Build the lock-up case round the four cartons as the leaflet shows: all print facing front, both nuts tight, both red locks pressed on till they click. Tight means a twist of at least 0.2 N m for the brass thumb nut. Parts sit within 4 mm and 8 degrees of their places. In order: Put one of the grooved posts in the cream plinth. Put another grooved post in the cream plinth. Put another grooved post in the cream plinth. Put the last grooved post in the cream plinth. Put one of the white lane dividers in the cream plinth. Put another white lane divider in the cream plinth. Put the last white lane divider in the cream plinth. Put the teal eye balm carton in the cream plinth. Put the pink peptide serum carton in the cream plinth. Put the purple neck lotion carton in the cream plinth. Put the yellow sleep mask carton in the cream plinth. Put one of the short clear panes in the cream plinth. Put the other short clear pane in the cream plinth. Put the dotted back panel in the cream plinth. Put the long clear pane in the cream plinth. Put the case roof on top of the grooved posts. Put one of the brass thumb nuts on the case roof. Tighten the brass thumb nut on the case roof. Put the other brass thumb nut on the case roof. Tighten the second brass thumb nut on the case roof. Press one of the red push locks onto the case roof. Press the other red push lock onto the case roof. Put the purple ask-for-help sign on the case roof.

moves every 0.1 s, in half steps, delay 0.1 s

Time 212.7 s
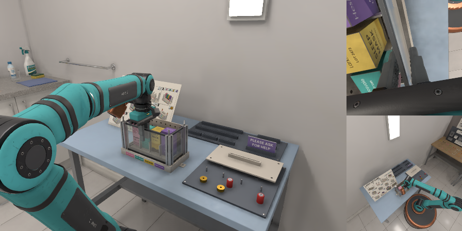C522 R470612469500600500443500418018

R500438498
R500424498
R504422498
R514430499
R540440495
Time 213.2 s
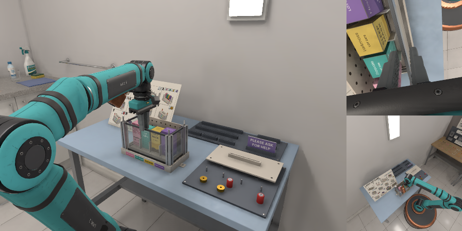C522 R470599469500600500443500418018

R573446491
R603454487
R621466484500500500522
R636478481
R646488480
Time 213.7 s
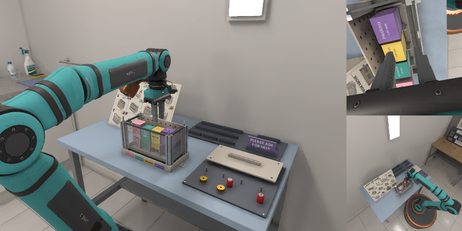C522 R487589467499600501443500418039

R656496479
R660504479
R664512477
R664520477
R664528477
